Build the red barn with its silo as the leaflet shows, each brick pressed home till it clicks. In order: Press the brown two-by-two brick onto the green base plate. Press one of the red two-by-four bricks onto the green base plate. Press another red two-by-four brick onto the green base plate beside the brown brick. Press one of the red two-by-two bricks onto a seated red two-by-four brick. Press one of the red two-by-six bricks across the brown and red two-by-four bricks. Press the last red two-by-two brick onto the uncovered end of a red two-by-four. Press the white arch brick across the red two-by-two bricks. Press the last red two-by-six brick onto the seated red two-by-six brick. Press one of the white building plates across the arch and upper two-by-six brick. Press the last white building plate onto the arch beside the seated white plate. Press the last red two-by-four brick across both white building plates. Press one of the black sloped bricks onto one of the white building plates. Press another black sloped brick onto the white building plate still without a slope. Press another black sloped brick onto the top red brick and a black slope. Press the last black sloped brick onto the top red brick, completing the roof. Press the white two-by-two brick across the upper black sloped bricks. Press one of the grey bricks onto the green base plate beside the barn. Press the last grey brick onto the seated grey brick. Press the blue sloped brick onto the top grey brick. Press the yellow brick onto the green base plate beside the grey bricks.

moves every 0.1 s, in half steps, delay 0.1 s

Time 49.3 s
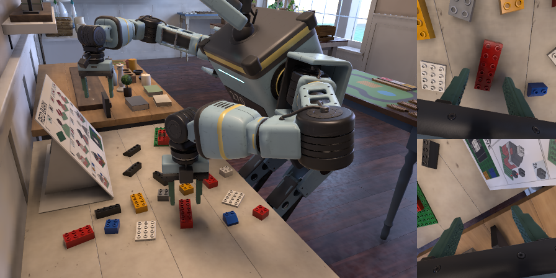C526 R399600537500600500401500490077e437547605 L486629420500600500599500512055e550560379

L501542504
L501536501
L501528501
L500520500
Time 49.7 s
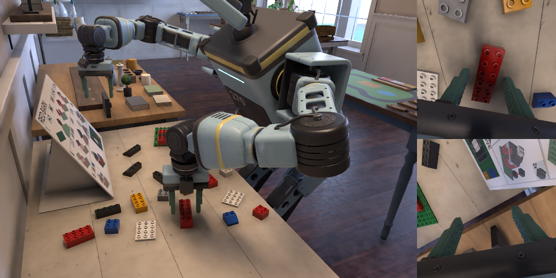C526 R399600537500600500401500489077e437547605 L486637421500600500599500512055e549564380

hold
L500504500
hold
L500500500500500500460
L500498500500500500460
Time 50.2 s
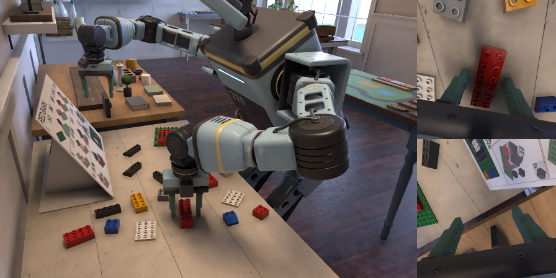C526 R399600537500600500401500489077e437547605 L486639421500600500599500512055e548565380

L500498500500500500460
L500500500500500500461
hold
hold
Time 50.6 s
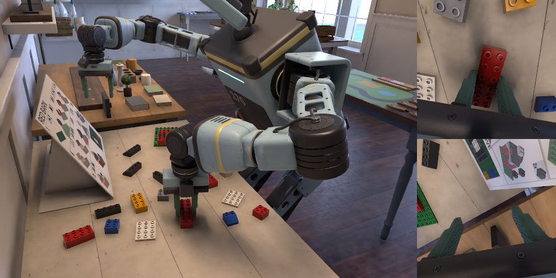C526 R399600537500600500401500489077e437547605 L486639421500600500599500512031e548565380

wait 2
L493474507
L481448515
L456446532e453472513
L429458547e421474525
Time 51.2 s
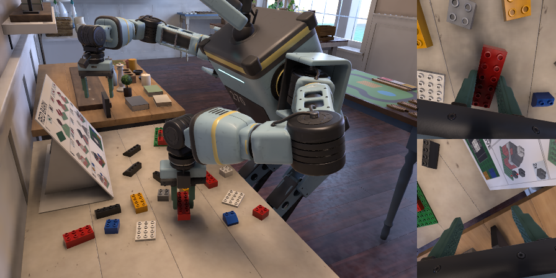C526 R400600537500600500401500489077e437547605 L484632423500600500599500512031e547563380

L415472558500498500500e400484538
L410480562e403488544
L410484562
L413484559
